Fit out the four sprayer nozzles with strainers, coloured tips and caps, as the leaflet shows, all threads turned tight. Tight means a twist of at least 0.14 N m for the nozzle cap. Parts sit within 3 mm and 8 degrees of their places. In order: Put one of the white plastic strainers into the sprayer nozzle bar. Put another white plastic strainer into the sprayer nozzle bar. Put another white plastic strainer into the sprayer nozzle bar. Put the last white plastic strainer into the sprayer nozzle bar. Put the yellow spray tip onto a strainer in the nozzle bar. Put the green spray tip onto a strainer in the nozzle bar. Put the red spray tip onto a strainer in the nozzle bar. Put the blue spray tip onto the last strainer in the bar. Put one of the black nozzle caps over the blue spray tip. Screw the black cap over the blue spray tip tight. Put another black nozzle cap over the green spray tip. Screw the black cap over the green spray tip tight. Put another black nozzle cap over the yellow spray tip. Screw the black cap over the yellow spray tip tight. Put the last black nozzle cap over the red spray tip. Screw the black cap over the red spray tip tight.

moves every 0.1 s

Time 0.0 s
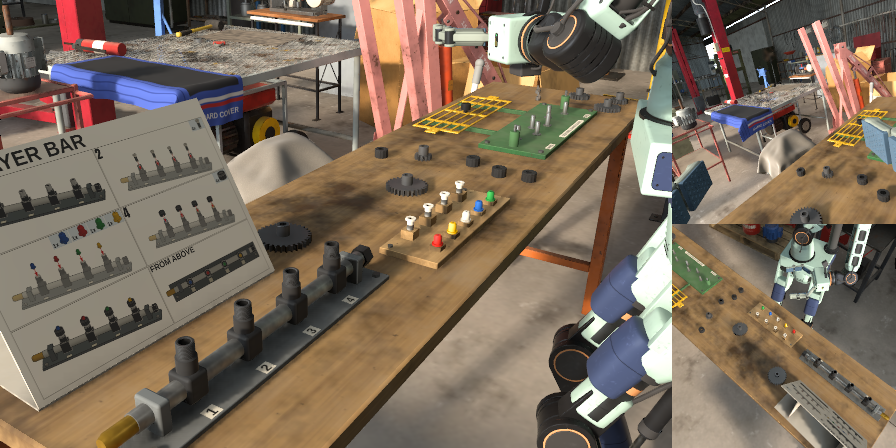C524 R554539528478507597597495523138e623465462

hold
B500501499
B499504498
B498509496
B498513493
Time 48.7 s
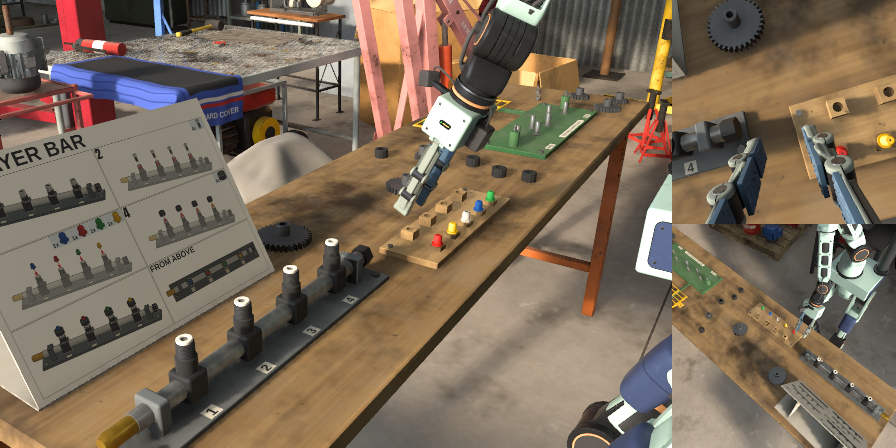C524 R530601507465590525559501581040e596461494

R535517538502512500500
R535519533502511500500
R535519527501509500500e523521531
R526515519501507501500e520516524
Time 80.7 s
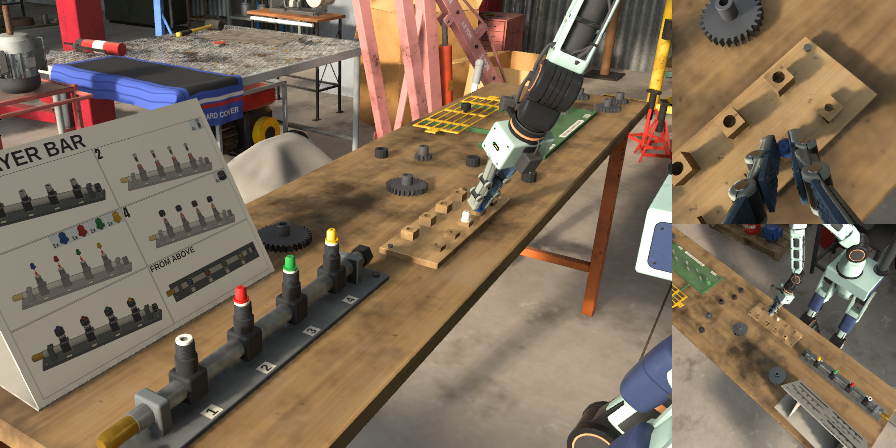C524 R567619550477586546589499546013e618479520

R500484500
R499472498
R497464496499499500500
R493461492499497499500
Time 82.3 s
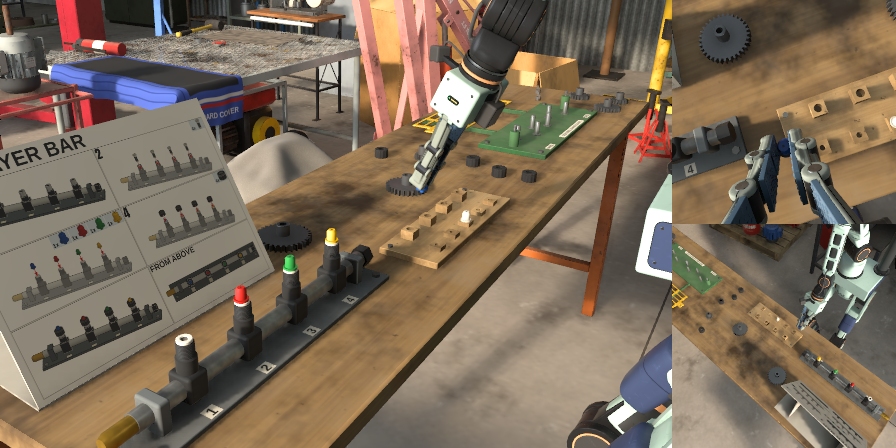C524 R531591504467590528560497580013e596452474

R468500458498488500500
R469499459499488500500
R468499457499488501500
R468500458498488501500
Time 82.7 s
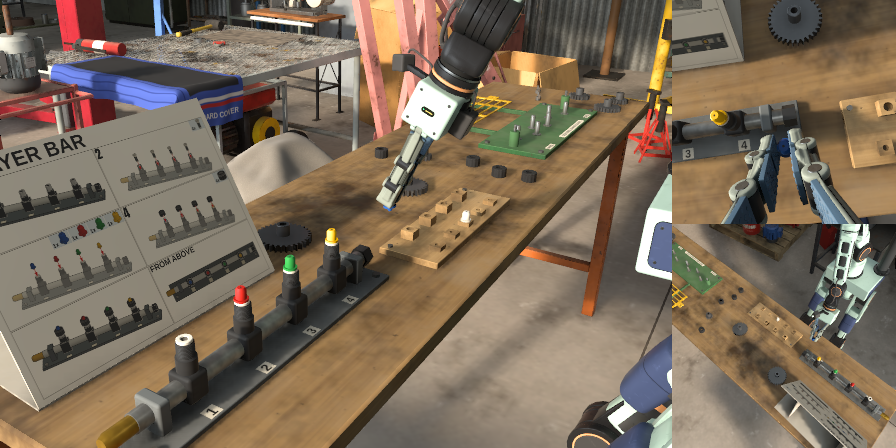C524 R517591485463591520545499589013e589453473

R467500458499488501500
R468500457499488501500
R468499457499488501500
R468499458499488502500
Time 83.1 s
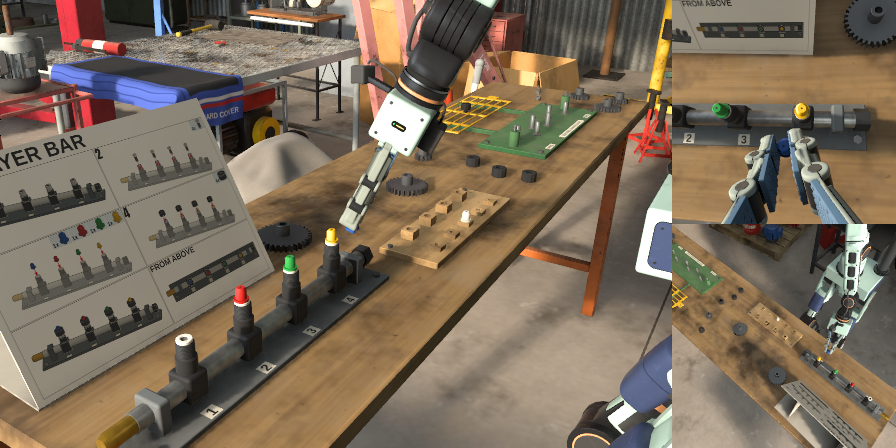C524 R502591467459590512528500596013e580457473

R468500459499488502500
R468499457499488502500e478514502
R468499458500488503500e477515501
R468500458500488503500e476515497
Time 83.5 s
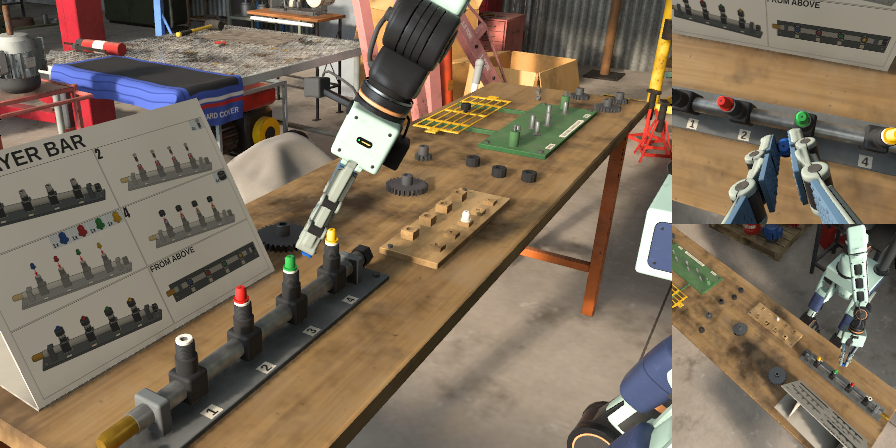C524 R487591448455589504510501599013e570463473

R468501459500488503500e476516495
R468502459500488504500e476518494
R469504460500489504500
R470507460500489504500
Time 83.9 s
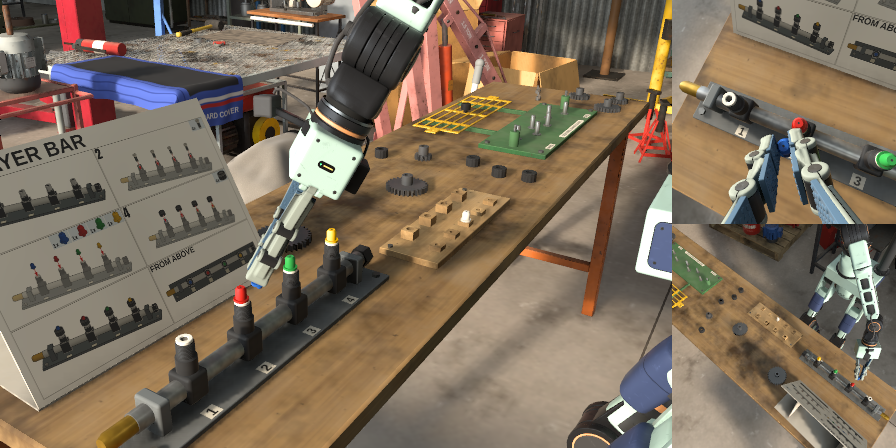C524 R473593430452588496492500600013e559472471

R473509464500490503500
R480507475500493503500
R487505484500495502500
R494502493
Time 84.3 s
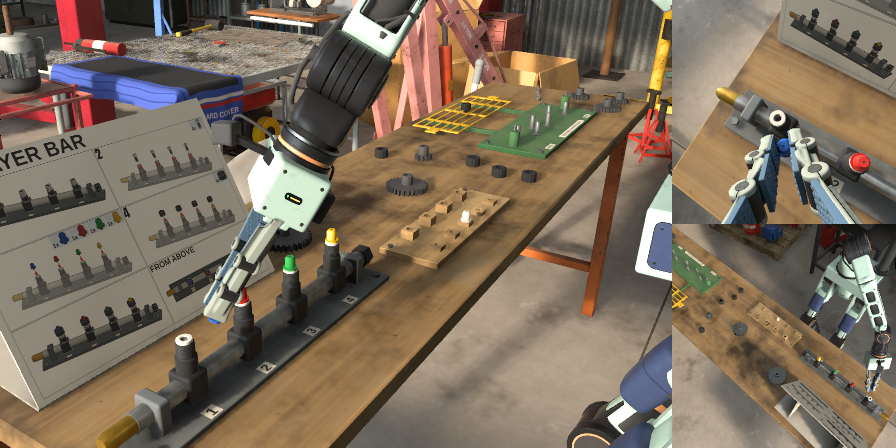C524 R464596418450586491481499598013e551479467

hold
hold
R501500501500500501500
hold
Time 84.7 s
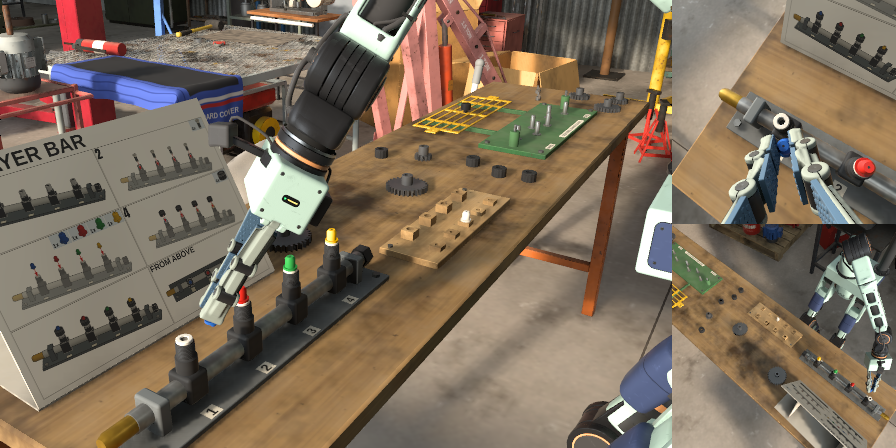C524 R464596418449586491480499598013e551479467

hold
R495500499
R489500497
R484501496
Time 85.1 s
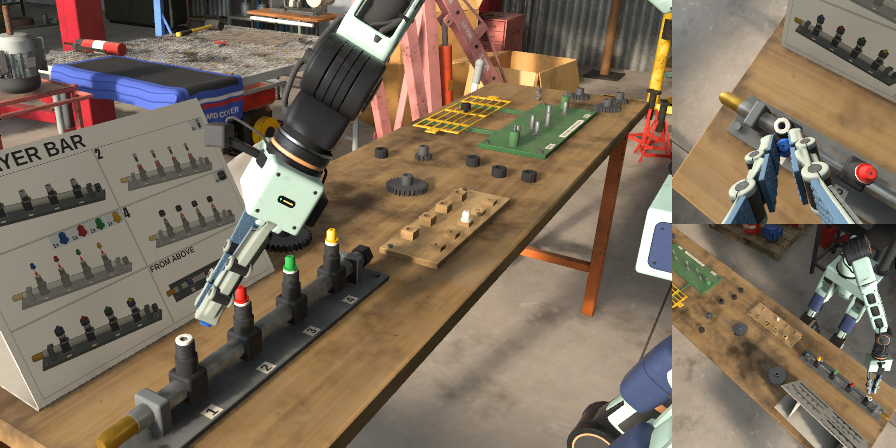C524 R462596417449585490480499598013e550480467

R482502496
R485503497
R491504498
R497506499
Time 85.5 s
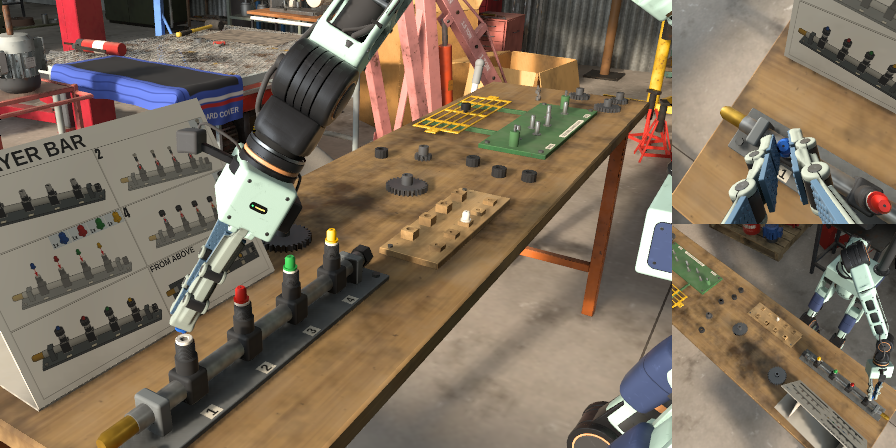C524 R456597416449586491480499598013e546485467

R500507500
R500507500
R500506500
R500504500
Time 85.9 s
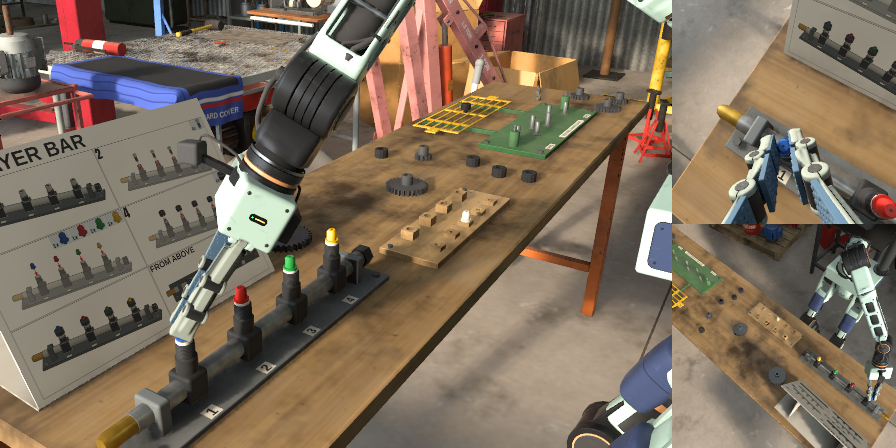C524 R455600416449585491480499598013e545486466

hold
hold
R500501500500500500527
hold
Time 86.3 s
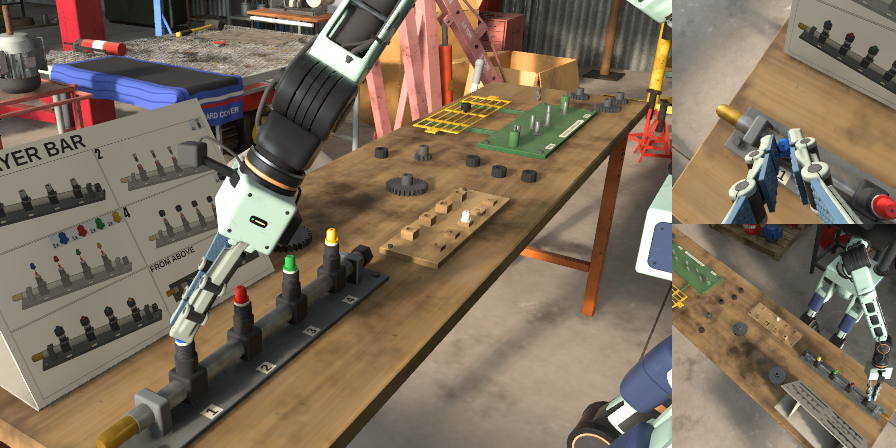C524 R455600416449585491480499598013e545486466

hold
hold
hold
hold
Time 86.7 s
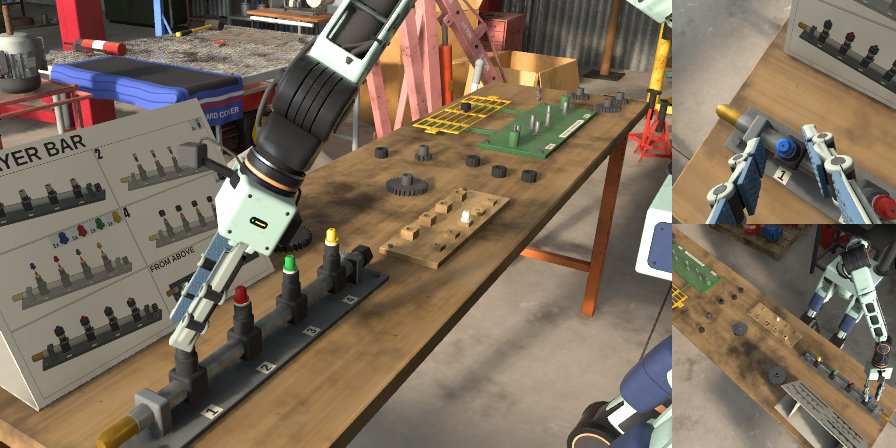C524 R455601416449585491480499598040e545486465

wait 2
R500492500500500500516
R501484502499501499500
R508480511498504498500
R516483521496508497500
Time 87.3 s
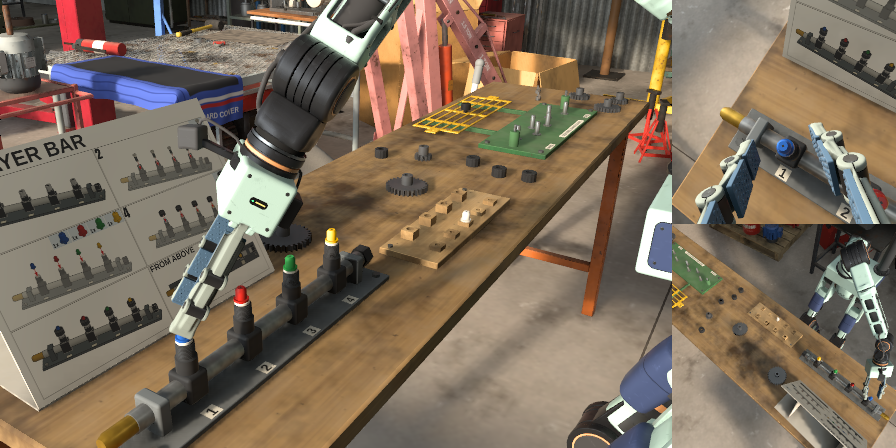C524 R456596417449586490482500598053e548483468

R524488531493512496500
R529495538492515495500e523482523
R531499540492516495500e524483523
R532500541492517495500e525484521
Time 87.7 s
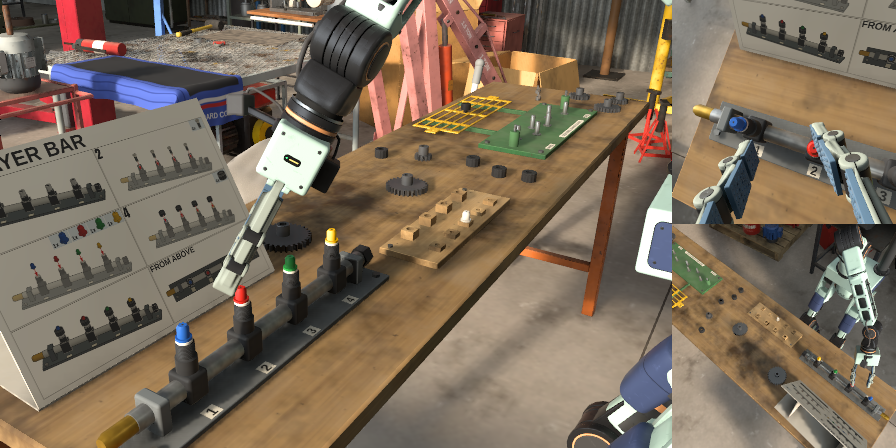C524 R469592433453588491505512599056e558474476

R531500541492516494500e525486519
R532501542492517494500e526488520
R531501541493517494500e526490520
R531500541493517494500e526491520
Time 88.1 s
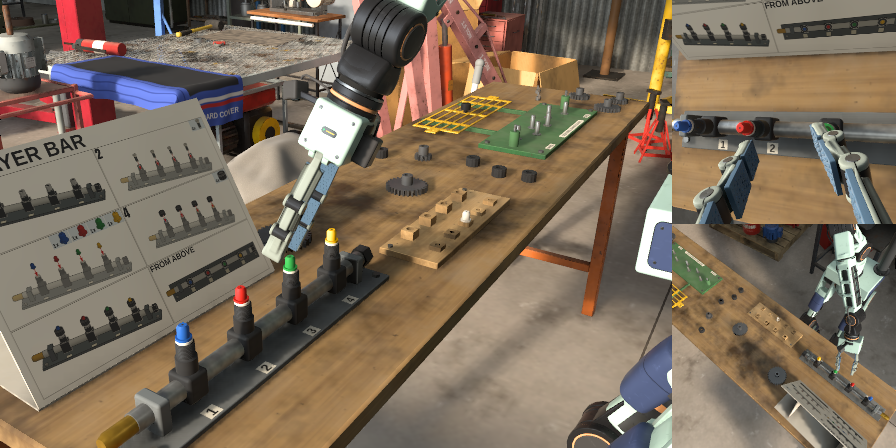C524 R483592451457590492531523592056e570468484

R531500540493517495500e527493521
R531501540493516495500e528495521
R531501541494517495500e529496521
R531500541494517495500e530497521
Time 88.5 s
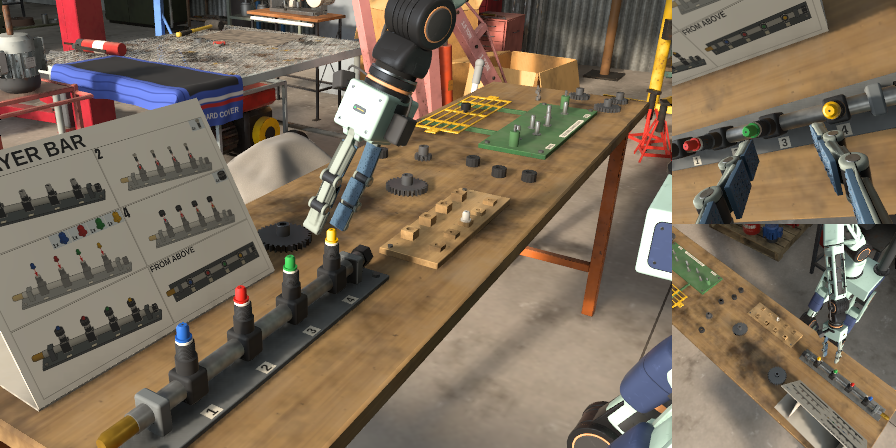C524 R497592469461592493554529579056e583465493

R531500542494517494500e530499520
R531500542494517495500
R530500540494517495500
R531500540495517495500
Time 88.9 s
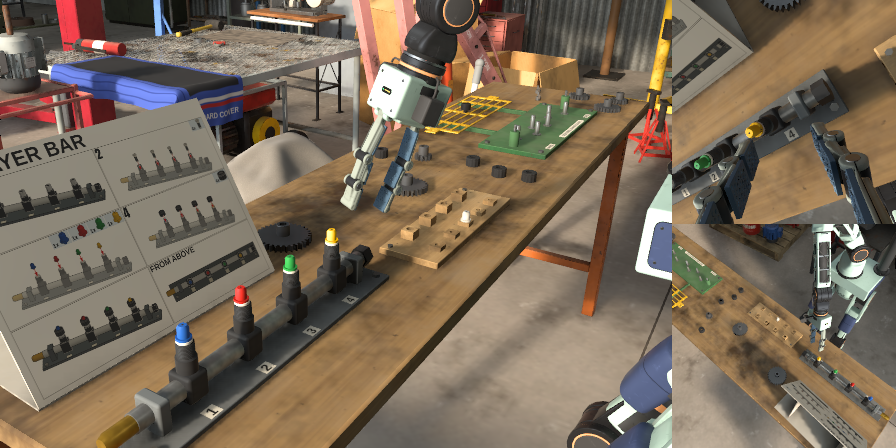C524 R511592487466594493575531559056e597465500

R531501541495518495500
R530501541495518495500
R531500542495518495500
R531500541496517495500
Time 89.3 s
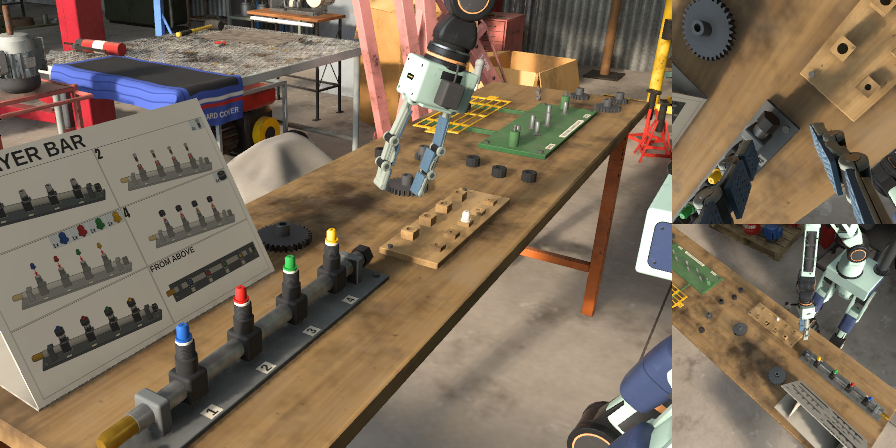C524 R525592505471596494590529533056e610465505

R531500540496517495500
R531500541496518496500
R531500542496518496500
R531501540497518495500
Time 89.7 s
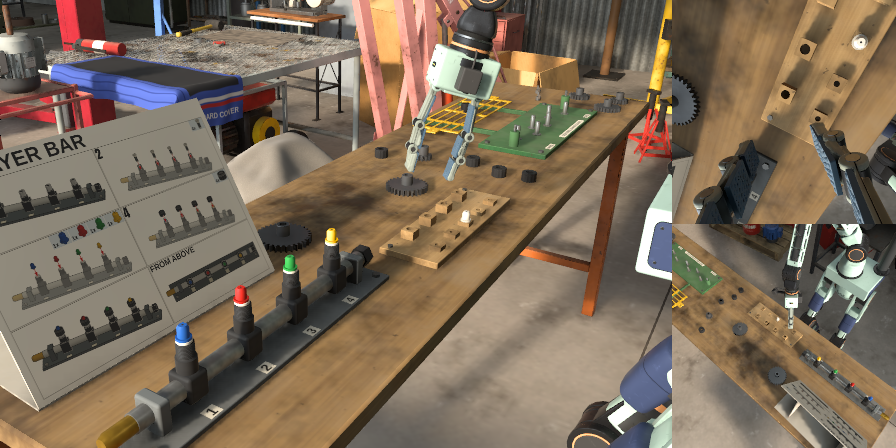C524 R540592522475597495597525506056e620466507

R531501541497518495500
R531500541497518495500
R532500541497518496500
R531500541498518496500
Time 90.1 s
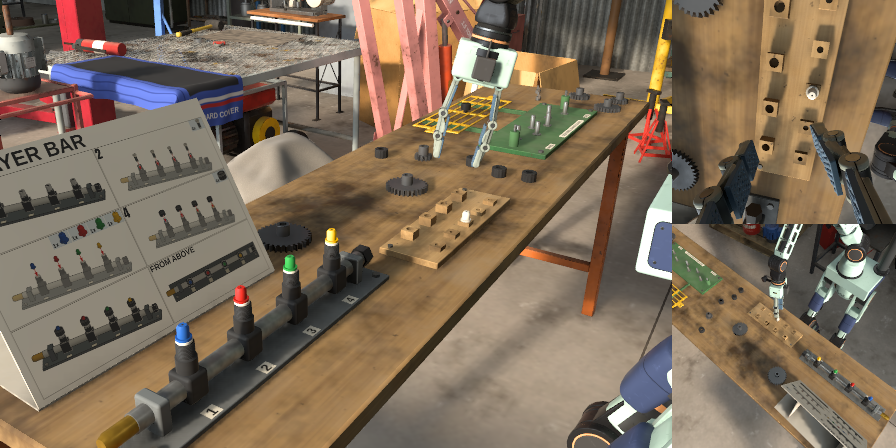C524 R554592540480598496596518478056e626468509

R532500541498519495500
R531501541498519495500
R531501542498519496500
R531500541499518496500
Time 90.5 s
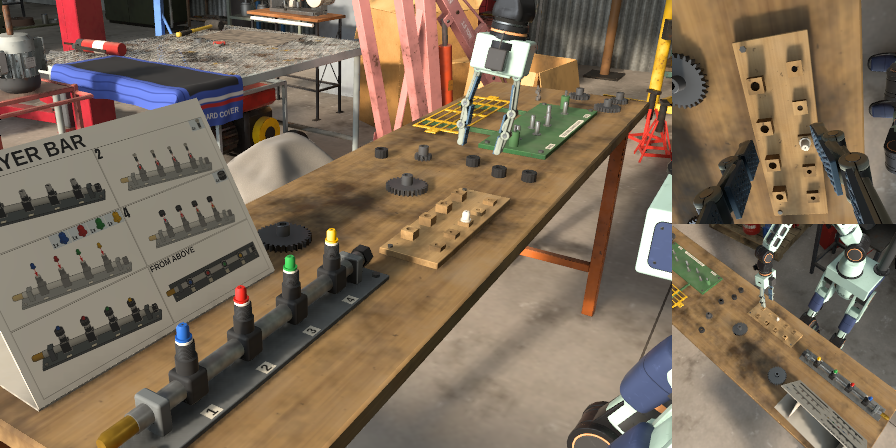C524 R566592555485599497588512454056e629471511

R532501541499518496500
R531503540499518496500
R530506539499518496500
R528510538499519496500
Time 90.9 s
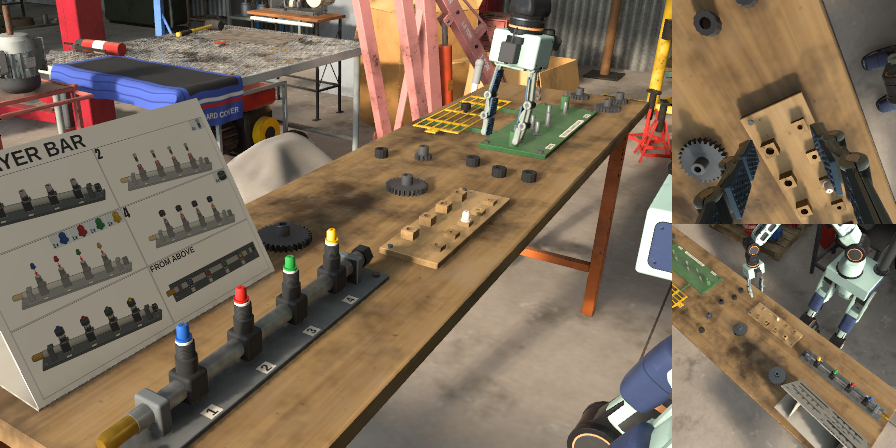C524 R582593575490599498570505429056e630476516

R527515537500519496500
R527520536501518496500
R527525534501518496500
R525529533500519496500e498529519
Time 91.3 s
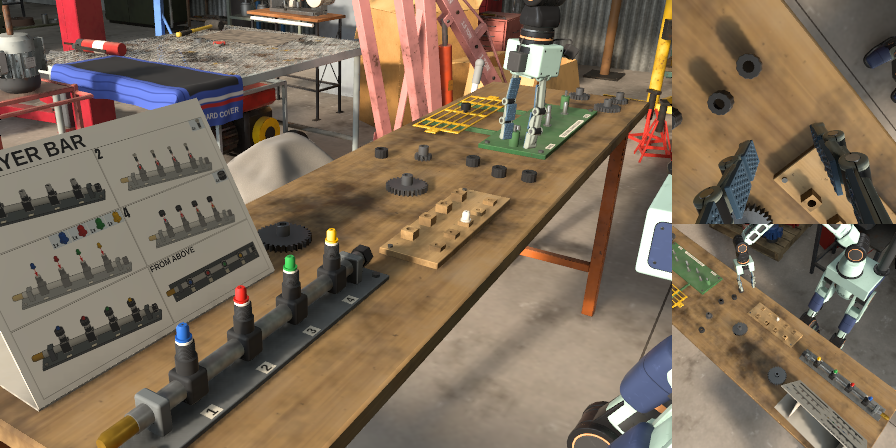C524 R594601591495600499548501412056e629486524

R523530531501518496500
R522529528501516496500
R516522521501512497500
R509514513502508499500
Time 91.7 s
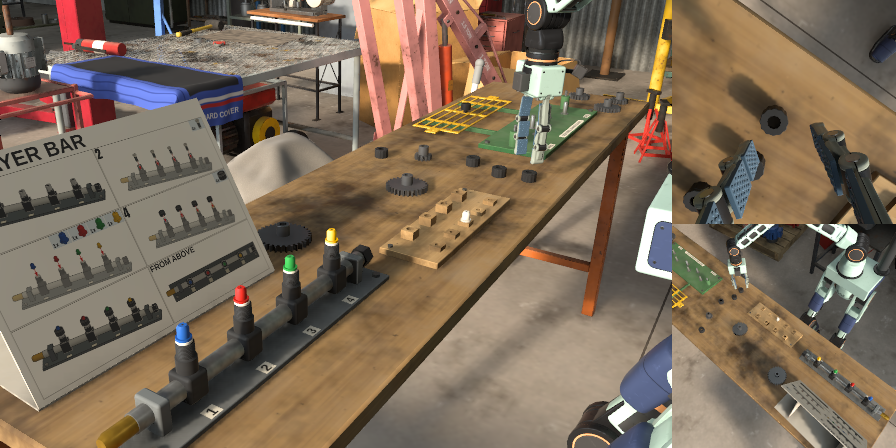C524 R603613602500600499525499403056e627499531

R503506506
R501502502501501499500
hold
R499500500500500500500
